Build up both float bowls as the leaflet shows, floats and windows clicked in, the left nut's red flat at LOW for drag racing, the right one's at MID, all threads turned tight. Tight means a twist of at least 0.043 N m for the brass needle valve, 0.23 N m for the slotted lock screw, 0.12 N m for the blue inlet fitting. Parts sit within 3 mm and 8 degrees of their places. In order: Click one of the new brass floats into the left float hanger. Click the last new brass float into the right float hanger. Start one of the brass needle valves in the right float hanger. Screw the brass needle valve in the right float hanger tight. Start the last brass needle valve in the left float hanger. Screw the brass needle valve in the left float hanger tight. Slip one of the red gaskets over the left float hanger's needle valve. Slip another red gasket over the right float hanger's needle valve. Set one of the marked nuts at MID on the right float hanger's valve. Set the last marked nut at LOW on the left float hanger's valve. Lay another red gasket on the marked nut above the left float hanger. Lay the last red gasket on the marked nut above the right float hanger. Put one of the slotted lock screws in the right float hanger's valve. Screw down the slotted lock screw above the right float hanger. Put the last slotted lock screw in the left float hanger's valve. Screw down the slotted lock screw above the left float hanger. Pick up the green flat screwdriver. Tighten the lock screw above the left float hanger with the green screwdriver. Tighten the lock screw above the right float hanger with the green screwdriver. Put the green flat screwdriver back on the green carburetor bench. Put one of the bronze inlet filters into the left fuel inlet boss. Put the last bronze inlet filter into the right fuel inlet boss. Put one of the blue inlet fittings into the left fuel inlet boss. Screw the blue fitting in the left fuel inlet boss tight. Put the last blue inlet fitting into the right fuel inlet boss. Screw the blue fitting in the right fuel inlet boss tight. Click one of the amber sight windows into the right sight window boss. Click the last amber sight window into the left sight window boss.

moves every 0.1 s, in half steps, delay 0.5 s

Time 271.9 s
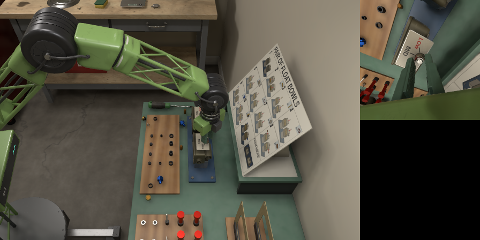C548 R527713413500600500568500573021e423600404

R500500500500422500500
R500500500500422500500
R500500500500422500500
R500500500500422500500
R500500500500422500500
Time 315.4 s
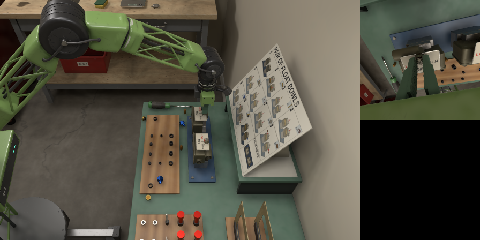C548 R526714449500600500505500400013e424604424

R500500500500578500500
R500500500500578500500
R500500500500578500500
R500500500500578500500
R500500500500578500500
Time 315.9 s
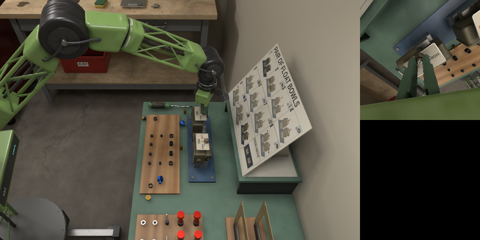C548 R526714449500600500454500411013e424604424

R500498500500578500500
R500498500500578500500
R500498500500578500500
R500498500500578500500
R500498500500578500500
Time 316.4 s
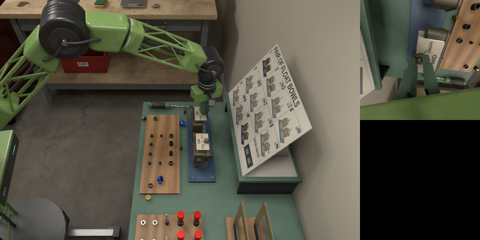C548 R526714449500600500406500467013e424604424

R500498500500578498500
R500498500500578500500
R500498500500578500500
R500498500500578500500
R500498500502578500500
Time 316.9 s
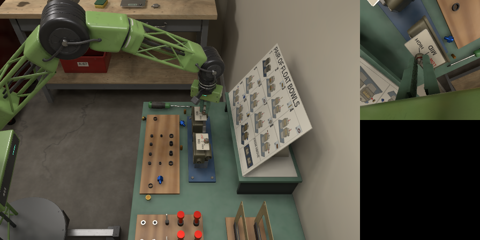C548 R527714449500600500409500540013e424604424

R500498500502578500500
R500498500500578500500
R498498500500580500500
R498498500500580500500
R500498500500578500500
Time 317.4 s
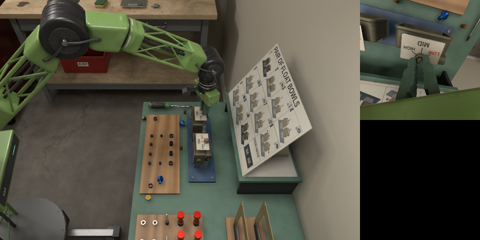C548 R527714449500600500461500592013e424604424

R500498500500578500500
R500498500500578500500
R500498502500578500500
R500498502500578500500
R500498502500578500500
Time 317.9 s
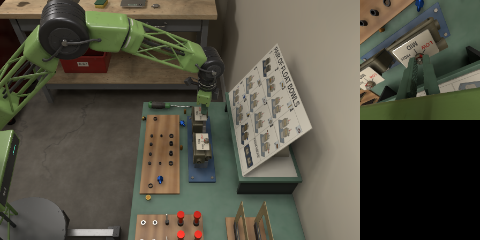C548 R527714449500600500529500596013e424604424

R500498500500578500500
R500498500500578498500
R500498502500578498500
R500498502500578500500
R500498502502578500500
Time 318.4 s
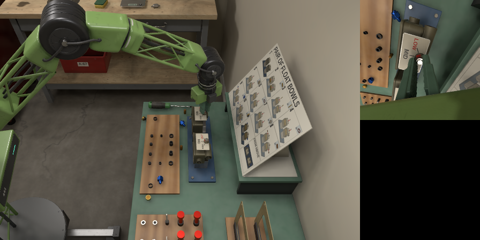C548 R527714449500600500590500543013e424604424

R500498502502578500500
R500498502500578500500
R500498502500578500500
R500498502500576500500
R500498500500550500500
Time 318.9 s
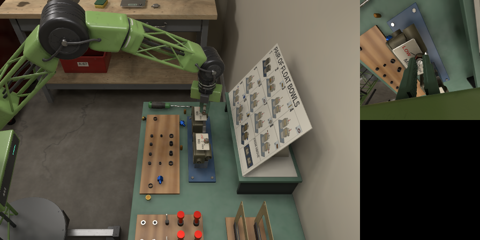C548 R526714449500600499595500470013e424604424

R500498500500518500500
hold
R500498502
hold
hold
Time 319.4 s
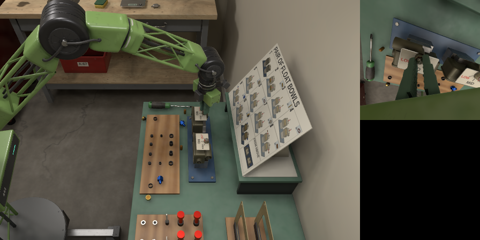C548 R526714449500600500549500413013e424604424

R500498500500500498510
R500498500500500498508
hold
hold
hold
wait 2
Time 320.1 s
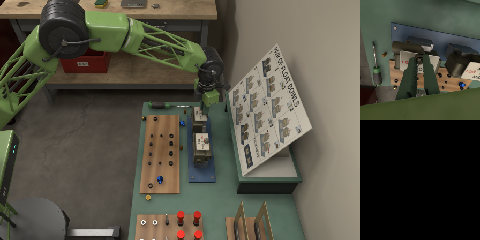C548 R526714449501600500542499409013e424604424

hold
R500502500500488502500
R500500500500458502500
R500500500500432500500
R500500500500422500500
R500500500500422500500
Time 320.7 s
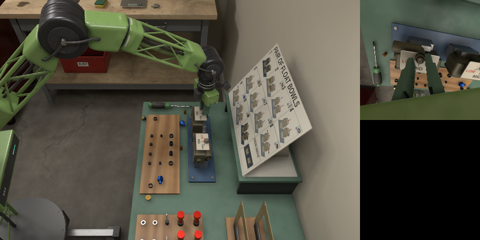C548 R526713449501600500542499409021e423603424

R500500500500422500500
R500498500500422500500
R500500500500422500500
R500502500500422500500
R500500500500424500500
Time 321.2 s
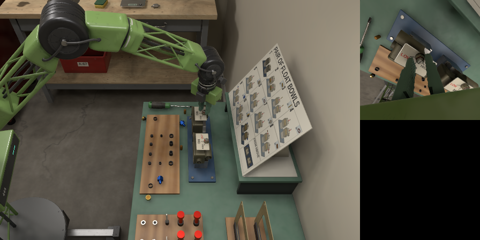C548 R526713449500600500577500437021e424604424

R500500500500424500500
R500500500500422500500
R500498500500422500500
R500500500500422500500
R500500500500422500500
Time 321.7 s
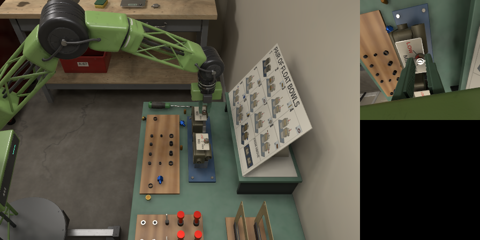C548 R526714449500600500599500515021e423604424

R500500500500422500500
R500500500500422500500
R500500500500422500500
R500500500498422500500
R500500500498424500500
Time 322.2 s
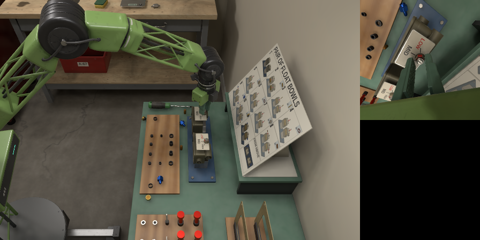C548 R526713449501600500562500578021e423603424

R500500500500424500500
R500500500500422500500
R500500500500422500500
R500500500500422500500
R500500500500422500500
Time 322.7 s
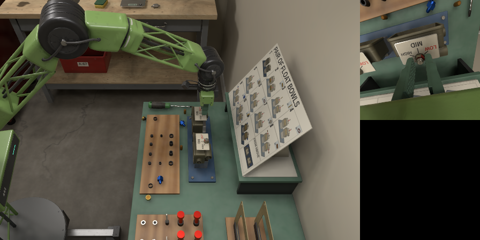C548 R526713449500600500491500600021e423603424

R500500500500422500500
R500500500500422500500
R500500500498422500500
R500500500498422500500
R500500500500424500500
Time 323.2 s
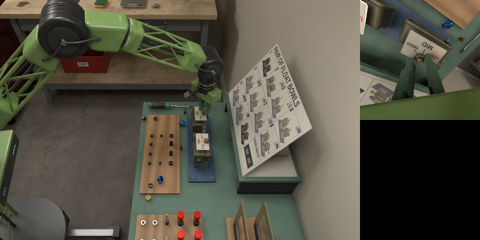C548 R526713449501600500425500566021e423603423

R500500500500424500500
R500500500500422500500
R500500500500422500500
R500500500500422500500
R500500500500422500500
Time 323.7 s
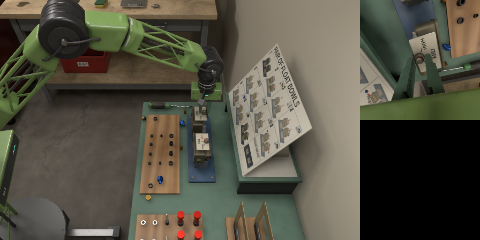C548 R526714449500600500400500497021e423604424

R500500500500422500500
R500500500500422500500
R500500500500422500500
R500500500500422500500
R500500500500436500500
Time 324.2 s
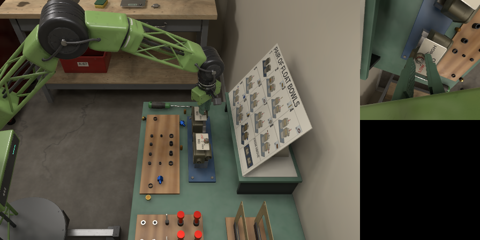C548 R526713449500600500429500429021e423603424

R500500500500466500500
hold
hold
R500500500500502500486
hold
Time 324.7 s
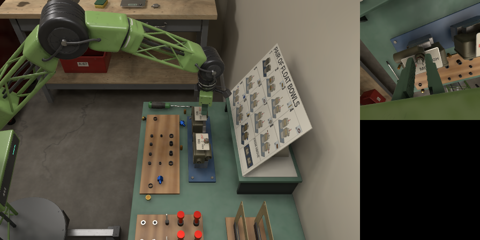C548 R526713449500600500496500400021e424604423

hold
hold
R500500500500512500500
R500500500500542500500
R500500500500568500500
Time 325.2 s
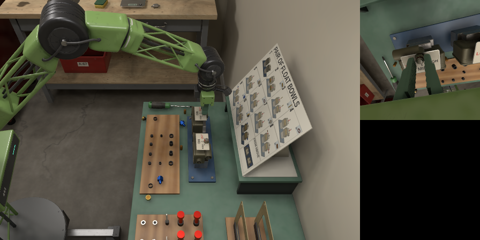C548 R526714449500600500504500400014e424604423

R500500500500578500500
R500500500500578500500
R500500500500578500500
R500500500500578500500
R500500500500578500500
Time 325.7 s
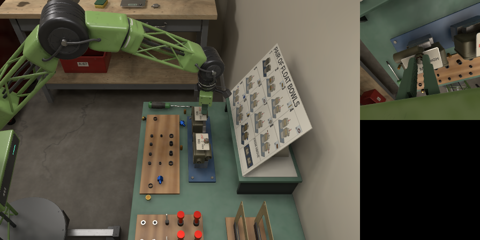C548 R526714449500600500490500401013e424604423

R500500500500578500500
R500500500500578500500
R500500500500578500500
R500500500500578500500
R500500500500578500500
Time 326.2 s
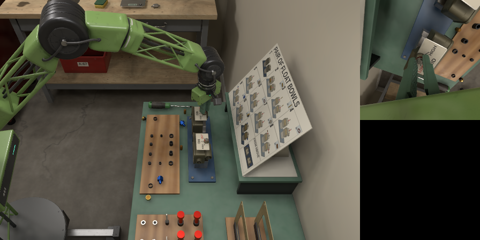C548 R526714449500600500420500440013e424604424

R500500500500578500500
R500500500500578500500
R500500500500578500500
R500500500500578500500
R498500500500578500500
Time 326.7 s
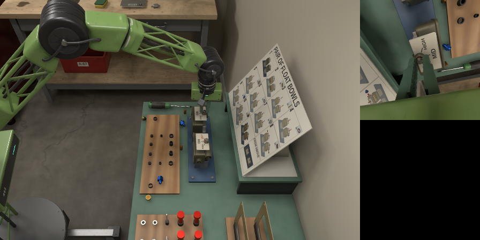C548 R527714449500600500401500512013e424604424

R498500500502578500500
R498500500502578500500
R498500500500578500500
R498498500500578502500
R498498500500578502500
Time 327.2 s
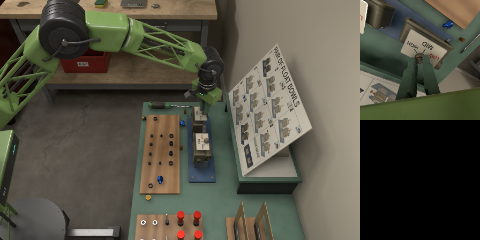C548 R527714449500600500436501577013e424604424

R498498500500578500500
R498498500500578500500
R498498500500578500500
R498498502502578500500
R498498502502578500500
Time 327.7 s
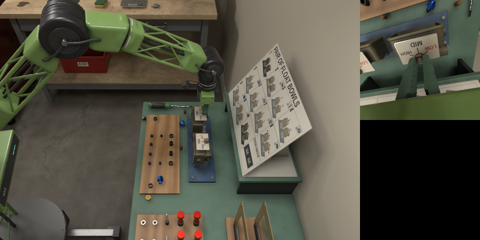C548 R527714449500600500506500600013e424604424

R498498502500578500500
R498498502500578500500
R500498502500578500500
R500498502502578500500
R500498502502578500500
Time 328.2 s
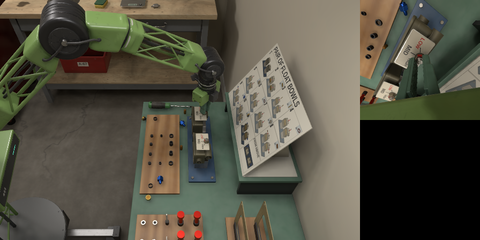C548 R527714449500600500573500569013e424604424

R500498502500578500500
R500498502500560500500
R500498502500528500500
R500498502500508500500
hold
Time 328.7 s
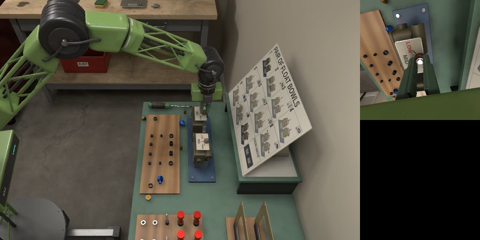C548 R527714448500600500600500500013e424604424

hold
R500498502502532498500
R500498502502566498500
R500498502500576500500
R500498502500578500500
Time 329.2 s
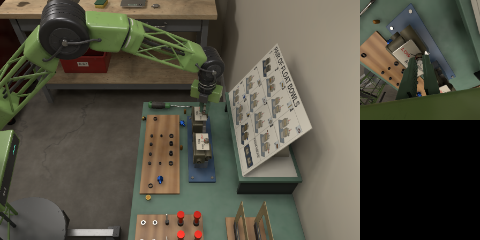C548 R526714448500600499594500465013e424604424

R500498502500576500500
R500498502500550500500
R500498502500520500500
hold
hold
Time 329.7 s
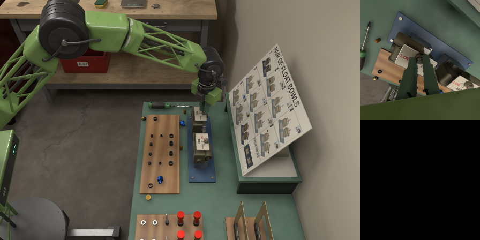C548 R526714449500600500567500426013e424604424

R500498502502498500510
R500498502502498500508
hold
hold
R500500498500498500500
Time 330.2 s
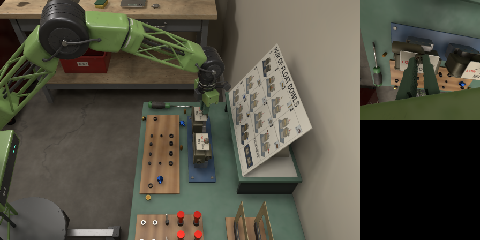C548 R526714449500600499541499409013e424604424

R500500498500474500500
R500500500500442500500
R500500500500424500500
R500500500500422500500
R500500500500422500500
